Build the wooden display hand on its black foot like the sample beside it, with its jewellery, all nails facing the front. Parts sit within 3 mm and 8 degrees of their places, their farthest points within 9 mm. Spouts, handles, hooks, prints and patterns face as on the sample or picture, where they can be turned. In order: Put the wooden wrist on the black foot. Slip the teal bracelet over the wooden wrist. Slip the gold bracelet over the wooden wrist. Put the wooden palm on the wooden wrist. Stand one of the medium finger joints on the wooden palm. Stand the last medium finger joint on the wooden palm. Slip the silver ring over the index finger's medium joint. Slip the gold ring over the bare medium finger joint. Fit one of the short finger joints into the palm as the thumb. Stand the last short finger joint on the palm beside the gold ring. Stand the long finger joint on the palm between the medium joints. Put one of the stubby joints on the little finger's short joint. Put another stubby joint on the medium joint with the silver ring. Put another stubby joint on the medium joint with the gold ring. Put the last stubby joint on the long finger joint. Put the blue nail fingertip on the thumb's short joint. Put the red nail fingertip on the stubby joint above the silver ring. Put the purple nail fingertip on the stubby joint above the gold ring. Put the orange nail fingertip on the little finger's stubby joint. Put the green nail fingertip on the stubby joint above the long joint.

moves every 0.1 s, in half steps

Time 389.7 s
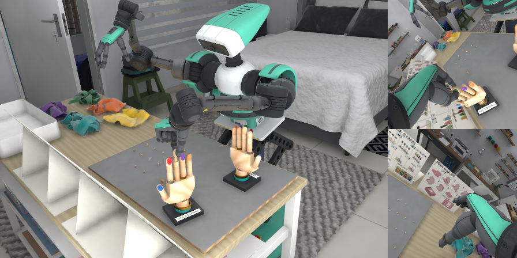C526 R417583576499600501429500430096t515488623i521606624m504606625r487607622l472604602e430599649 L481619457491599508546511412005t516468624i516442626m506455563r490457556l478458551e552597482

hold
L501504501499502499500
L501508501497504500500
L501510501497504500500
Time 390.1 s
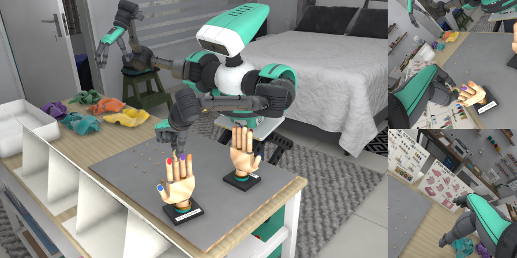C526 R417583576499600501429500430096t515488623i521606624m504606625r487607622l472604602e430599649 L481620457491599507545510411005t516468624i516442626m506455563r490457556l478458551e552597482

L500512500
L500512500500502500500
L499512501
L500502500500500500500
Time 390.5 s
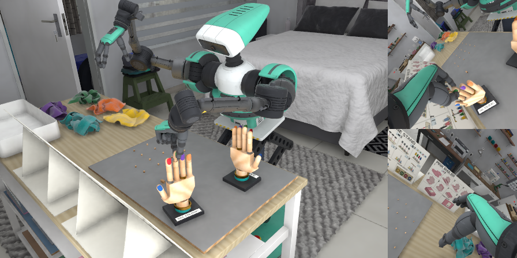C526 R417583576499600501429500430096t515488623i521606624m504606625r487607622l472604602e430599649 L481621457491599506544510411005t516469624i516443625m506455563r490457556l478458551e552597482

hold
hold
hold
hold
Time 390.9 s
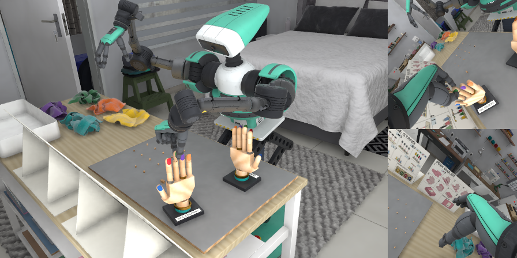C526 R417583576499600501429500430096t515488623i521606624m504606625r487607622l472604602e430599649 L481621457491599506544510411005t516469624i516442625m506455563r490457556l478458551e552597482

hold
L501502501
L501500501
L501496501
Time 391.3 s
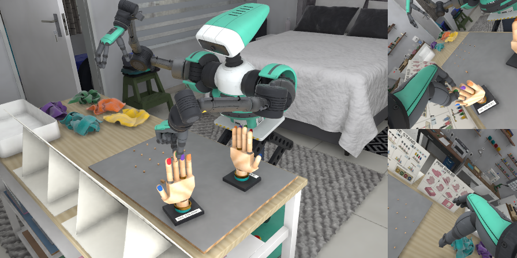C526 R417583576499600501429500430096t515488623i521606624m504606625r487607622l472604602e430599649 L481621457491599506544510411005t516469624i516442625m506455563r490457556l478458551e552597482

hold
hold
Lt502486496i502511496
hold
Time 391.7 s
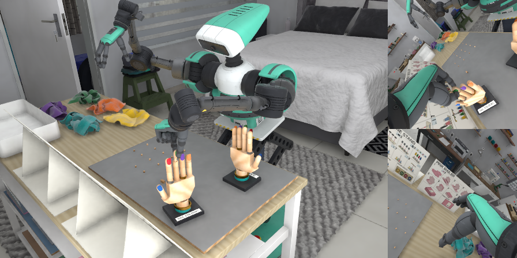C526 R417583576499600501429500430096t515488623i521606624m504606625r487607622l472604602e430599649 L481620457491599506544510411005t516469624i517442625m506455563r490457556l478458551e552597482

L500502500500502500500
L497502503497506497500
L496502504497510494500
L494500506497514494500
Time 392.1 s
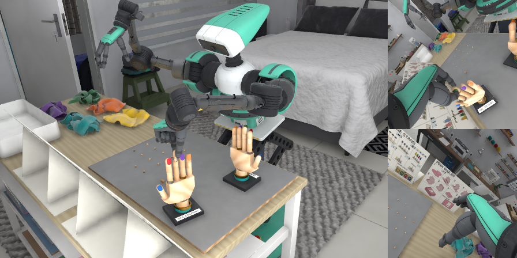C526 R417583576499600501429500430096t515488623i521606624m504606625r487607622l472604602e430599649 L480620457494600506540508409005t517468624i517442626m506455563r490457556l478458551e548596484

L494502503496514496500
L497506503
L500510503
L503514500
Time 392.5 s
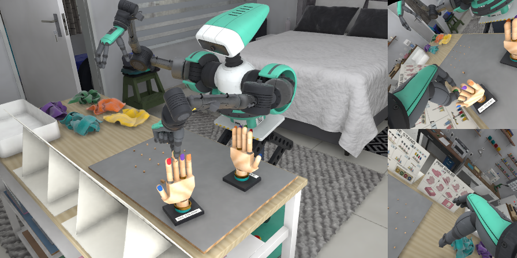C526 R417583576499600501429500430096t515488623i521606624m504606625r487607622l472604602e430599649 L479621457496600504535505407005t517468624i517442626m506455563r490457556l478458551e543596486

L501514501
L501514501
L501502501
L500500500
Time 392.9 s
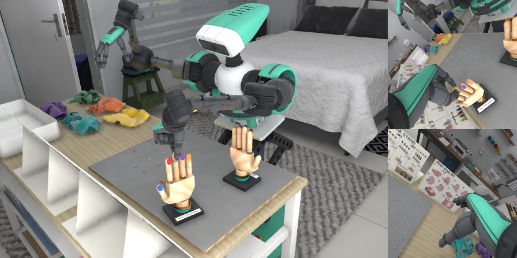C526 R417583576499600501429500430096t515488623i521606624m504606625r487607622l472604602e430599649 L480622457496600504535505407005t517468624i517442626m506455563r490457556l478458551e544597486

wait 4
Lt501487496i501512496
Lt500494498i500506498
Lt500501500i501500500
Li500499500
Lt500501500i500498500
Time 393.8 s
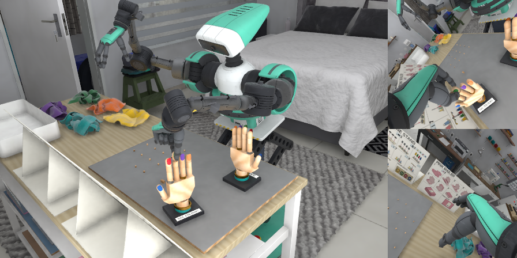C526 R417583576499600501429500430096t515488623i521606624m504606625r487607622l472604602e430599649 L479622457496600504535506407008t517470624i517440626m506455563r490457556l478458551e544597486

Lt500502500
Lt500503500i500497500
Lt500503500i500496500m500500501
Lt499501500i499496500m500499503r500500503l500500503
Lm500500506r500501504l501502505
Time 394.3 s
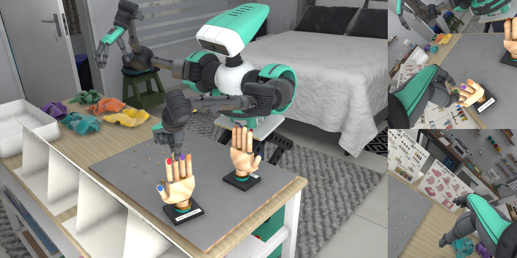C526 R417583576499600501429500430096t515488623i521606624m504606625r487607622l472604602e430599649 L479622457496600504535506407013t516473624i517436626m506455564r490457557l478458552e544597486

Lt499499500m500500506r500504505l501503504
Li499499500m500503505r500502505l501502504
Lm500502504r500499503l501501503
L503500503503502497500m500501504r500499503l500500502
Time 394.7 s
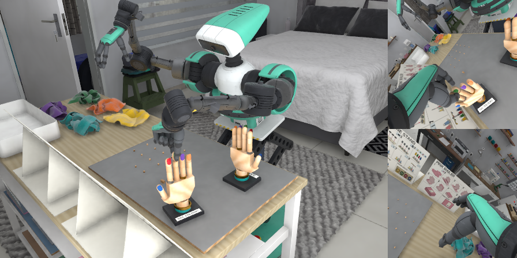C526 R417583576499600501429500430096t515488623i521606624m504606625r487607622l472604602e430599649 L479622457496600504535505407012t515472624i515434626m506457571r490459563l479461558e544597486

L503490500r500500502l500500502e464478527
L501484499500500497500e466472531
L501482499r500501501e479478521
hold
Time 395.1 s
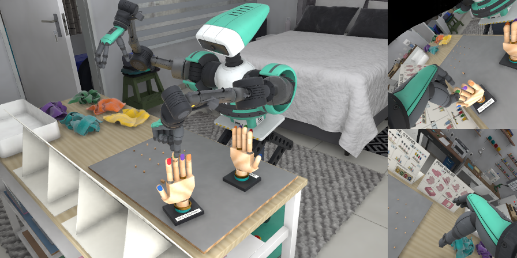C526 R417583576499600501429500430096t515488623i521606624m504606625r487607622l472604602e430599649 L480619457497600505535506407012t515472624i515434626m506457574r490460565l478461560e538593490

Lr500500501
L503504500500500500500
hold
hold
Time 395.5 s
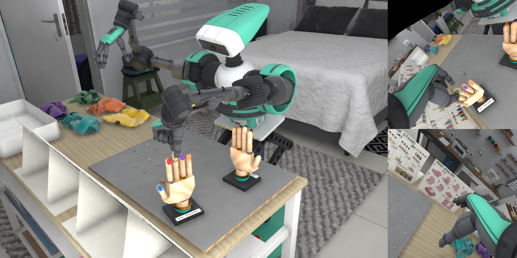C526 R417583575499600501429500430096t515488623i521606624m504606625r487607622l472604602e430599649 L480619457497600505535506406012t515472624i515434626m506457574r490460566l479461560e538593490

L501502501
hold
Lt500496500i500505500
Lt499495500i500506500
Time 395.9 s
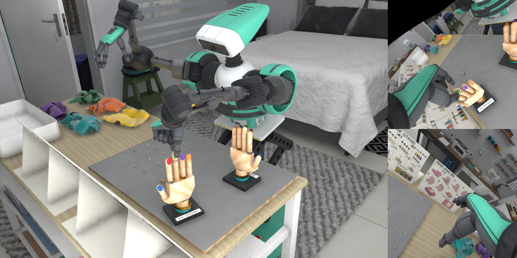C526 R417583575499600501429500430096t515488623i521606624m504606625r487607622l472604602e430599649 L480619457497600505535505406011t515471624i515435626m506457574r490460566l479461560e537593491

Lt500495500i501507500
Lt500495500i501507500
Lt500495500i501507500
Lt500495500i501507500
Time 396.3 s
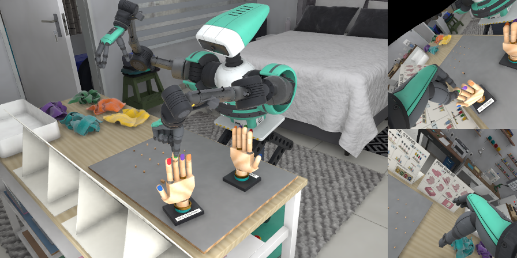C526 R417583576499600501429500430096t515488623i521606624m504606625r487607622l472604602e430599649 L480619457497600505535505406001t515466625i516442626m506457574r490460566l479461560e537593491

Lt500499500i500504499
Lt500493497i501509496m500500499r500500499l500500499
Lt501490497i501510497m500500498r500500498l500500498
Lt501490497r500500497
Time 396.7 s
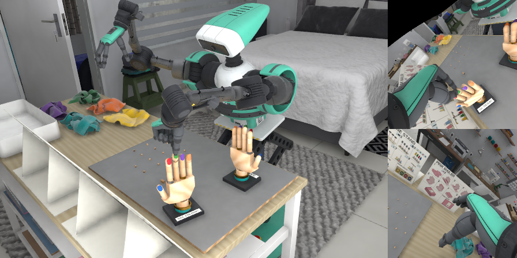C526 R417583576499600501429500430096t515488623i521606624m504606625r487607622l472604602e430599649 L480618457497600505535505406000t515462624i517449625m506457573r490460565l478461559e537593491

Li501507498m500500498
L503502503l501500499
L503502503503500500500t501493498i501508497m500500498
L503506500t501491497i501508497r500499499l501499499
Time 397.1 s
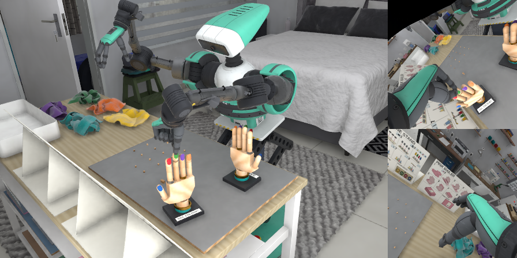C526 R417583576499600501429500430096t515488623i521606624m504606625r487607622l472604602e430599649 L480618457497600505535506407000t515461624i517450625m506457571r490460563l479461557e538593490

L500512500t501490497i502509496l500499499
L500514500i502510496m500500499r500499498l500499499
L500518500t501494498i501505498r500500499l500500499
L499518499
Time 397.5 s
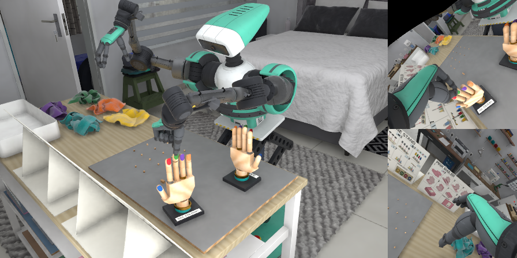C526 R417583576499600501429500430096t515488623i521606624m504606625r487607622l472604602e430599649 L480619457497600506535507407000t515460624i517450625m507457569r490459562l479460556e538593490

L499520499m500500501r500500501l500501500
L499520499
L499522499r500500501
hold
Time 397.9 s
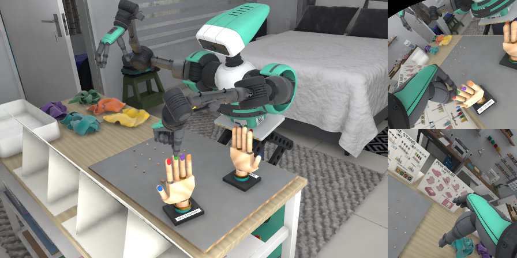C526 R417583576499600501429500430096t515488623i521606624m504606625r487607622l472604602e430599649 L480620458496600506535507407000t515461623i517450625m507457570r490459562l478461556e540593489

L499518496500500497500l501500501
L500510494
L500502497
hold
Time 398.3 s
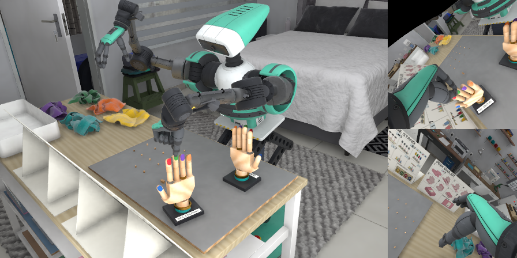C526 R417583576499600501429500430096t515488623i521606624m504606625r487607622l472604602e430599649 L480620457497600506535506407000t515460623i517449625m507457570r490459563l479461557e537594491

Li501507498
Lt501493498i501508497l500500499
Lt501492498i501509497m500500499r500500499
L500504500
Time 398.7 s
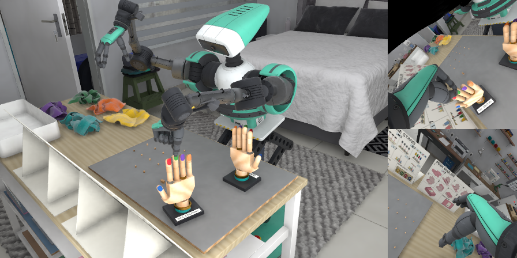C526 R417583576499600501429500430096t515488623i521606624m504606625r487607622l472604602e430599649 L480620457498600506535506407000t514461624i517450625m507457570r490459563l479461556e537594491

L500500500500496500500t501502500i500497500m500500501r500500501l500500501
L501494501500492500500t500519501i498479501m500500503r500500502l500500502
L503488500500488500500t500529501i498469501m500500504r500501503l500500503
L503480500499484499500t500525500i499472500r500500502
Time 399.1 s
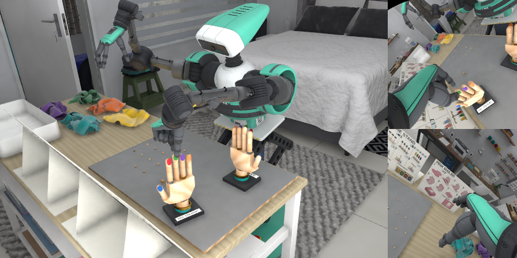C526 R417583575499600501429500430096t515488623i521606624m504606625r487607622l472604602e430599649 L480618457498600506540506408017t515477625i515432626m507457573r490459564l479461558e541592489

L503474500499480499500i500484499r500500502
L509468497499476499500
L517464489499470499500
L526462480499468499500e548480489
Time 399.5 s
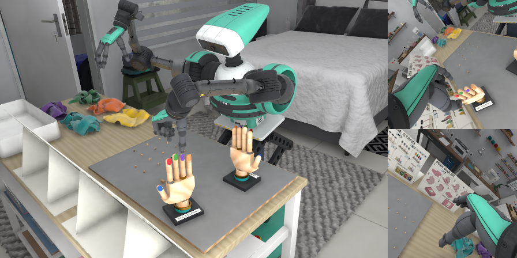C526 R417583576499600501429500430096t515488623i521606624m504606625r487607622l472604602e430599649 L481612456499600504555504417039t515490624i515416625m507457574r490459566l478461559e549587487

L534466472499466499500e552490488
L543470464496466499500e554494486
L551478458496466499500e554490486
L554486455499468499500e550488493
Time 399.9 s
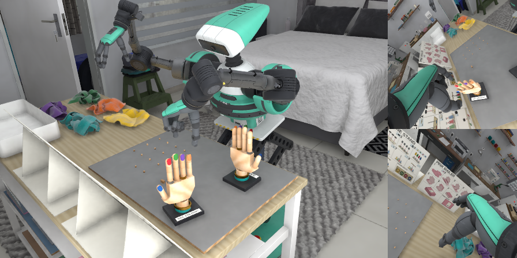C526 R417583575499600501429500430096t515488623i521606624m504606625r487607622l472604602e430599649 L490605449499600502574502432039t515490624i515416625m507457574r490459566l478461559e560585484

L554500455499472499500
L551508458499478499500
L546508464499484499500
L536504471497488500500
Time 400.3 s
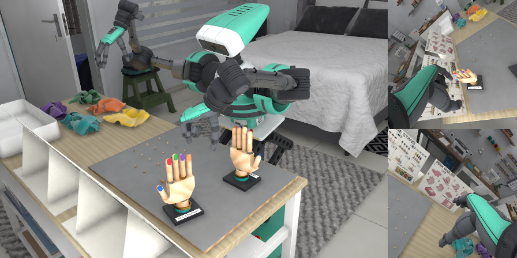C526 R417583575499600501429500430096t515488623i521606624m504606625r487607622l472604602e430599649 L500605440500600501584501446039t515490624i515416625m507457574r490459566l478461559e569585482

L524502482497492500500
L514502489500494500500
L507502496
hold
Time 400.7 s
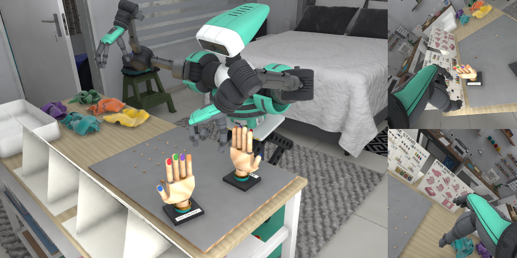C526 R417583576499600501429500430096t515488623i521606624m504606625r487607622l472604602e430599649 L504605436499600501587501450039t515490624i515416625m507457574r490459566l478461559e571586482

hold
hold
L500496500499492499500t500495500i500503500
L499490501499480499500t500489500i500509500
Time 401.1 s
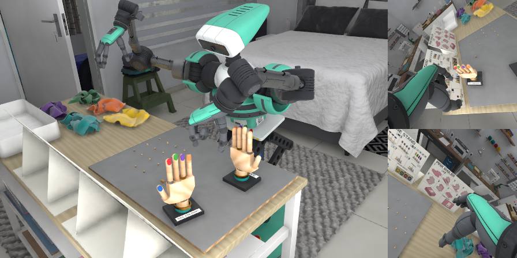C526 R417583575499600501429500430096t515488623i521606624m504606625r487607622l472604602e430599649 L504605436500600500588500452038t515489624i515416625m507457574r490459566l478461559e572586482

L499484504500470500500t500487500i500512500
L499482507500466500500t500490500i500512500
L496482510499464501500t501494499i501508499r500500499e542482509
L493484516499462501500t500502500i500502500r500501500e544482510
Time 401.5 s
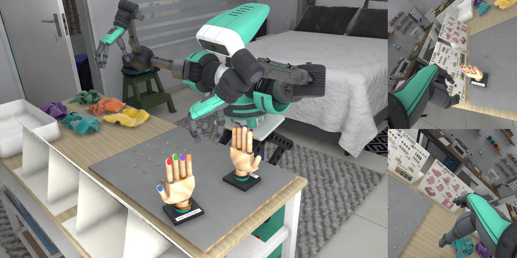C526 R417583575499600501429500430096t515488623i521606624m504606625r487607622l472604602e430599649 L503600438500600500597500477017t515476624i516431625m507457574r490459566l478461559e580583483

L490488518500462500500t500501500i500501500e538482513
L489496520499462499500t501489498i501512497m500500499r500500499l500500499e534488512
L487500521499462499500t500499500i499501500m500500501r500499500l500500501
L490506521500462500500t500495499i500504499m499500500l501500500
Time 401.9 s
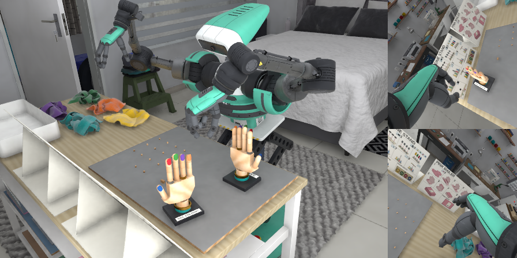C526 R417583576499600501429500430096t515488623i521606624m504606625r487607622l472604602e430599649 L501599442501600499600499504012t515473623i516435624m507457574r490460566l478461559e587581485

L489506520499462501500t499504501i499494501m500500501r500500501l501500501e525504503
L487506521499462501500e520508500
L487506521499462501500e513508499
L487508521499462499500e507502501
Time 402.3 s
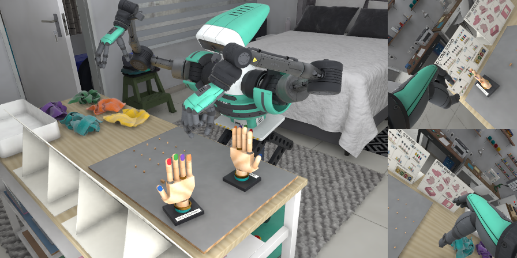C526 R417583576499600501429500430096t515488623i521606624m504606625r487607622l472604602e430599649 L498600446501600498595500531016t515475624i515432625m507457574r490460566l479461560e592582485

L487508521499462499500e501500501
L487506521500462500500
L489508520500462500500
L489508520497462500500e492494500
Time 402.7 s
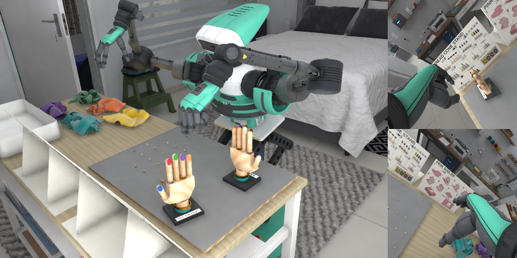C526 R417583575499600501429500430096t515488623i521606624m504606625r487607622l472604602e430599649 L495601450502600498583500556016t515475624i515432625m507457574r490460566l479461560e592582486

L489508523497462500500
L487510521500460500500
L489512520500462500500
L489512520499462501500
